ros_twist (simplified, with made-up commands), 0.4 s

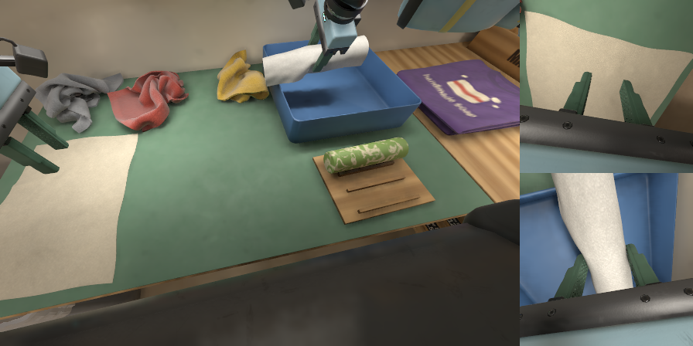R 669 -250 140, 46 -1 -89, 89 -2 46, 52. L 475 278 135, 1 1 -100, -100 1 -1, 40. Base. Head -12 58. Camera 214 -14 388, 52 -11 -85, -21 -98 0

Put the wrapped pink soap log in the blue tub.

right_twist: {linear: {x: 0.000, y: 0.000, z: 0.000}, angular: {x: 0.00, y: 0.00, z: 0.00}}
right_gripper: {position: 0.048}
left_twist: {linear: {x: 0.000, y: 0.000, z: 0.000}, angular: {x: 0.00, y: 0.00, z: 0.00}}
left_gripper: {position: 0.040}
cmd_vel: {linear: {x: 0.022, y: -0.032}, angular: {z: 0.000}}
head: {pan: 0.00, tilt: 0.00}
